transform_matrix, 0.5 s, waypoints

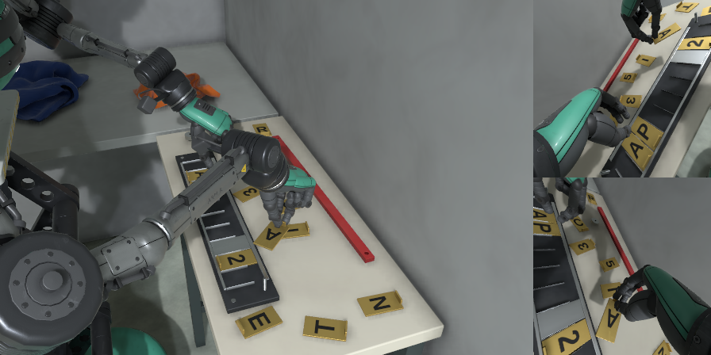R 456 -125 66, 1 -1 -100, 76 64 0, 0, tips 14 39 124, 24 52 125, 6 53 125, -9 41 57, -21 40 52. L 394 93 59, 2 0 -100, -87 48 -2, 10, tips 15 -34 124, 24 -59 125, 6 -59 125, -10 -41 63, -21 -39 57. Camera 228 -741 608, 26 78 -57, 95 -32 0
right matrix: -0.644 0.765 0.007 0.456 0.765 0.644 -0.011 -0.125 -0.013 -0.002 -1.000 0.066; gripper: 0.000; thumb: 0.014 0.039 0.124; index: 0.024 0.052 0.125; middle: 0.006 0.053 0.125; ring: -0.009 0.041 0.057; little: -0.021 0.040 0.052
left matrix: -0.484 -0.875 0.025 0.394 -0.875 0.484 0.004 0.093 -0.016 -0.020 -1.000 0.059; gripper: 0.010; thumb: 0.015 -0.034 0.124; index: 0.024 -0.059 0.125; middle: 0.006 -0.059 0.125; ring: -0.010 -0.041 0.063; little: -0.021 -0.039 0.057

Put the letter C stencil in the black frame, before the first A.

right matrix: -1.000 -0.011 0.008 0.414 -0.011 1.000 -0.026 -0.077 -0.008 -0.026 -1.000 0.064; thumb: 0.017 0.056 0.117; index: 0.022 0.043 0.122; middle: 0.006 0.045 0.121; ring: -0.010 0.042 0.057; little: -0.022 0.042 0.051
left matrix: -0.926 -0.378 -0.003 0.468 -0.378 0.926 -0.013 0.107 0.008 -0.011 -1.000 0.040; gripper: 0.011; thumb: 0.015 -0.033 0.124; index: 0.024 -0.060 0.125; middle: 0.006 -0.060 0.125; ring: -0.010 -0.040 0.066; little: -0.022 -0.039 0.060
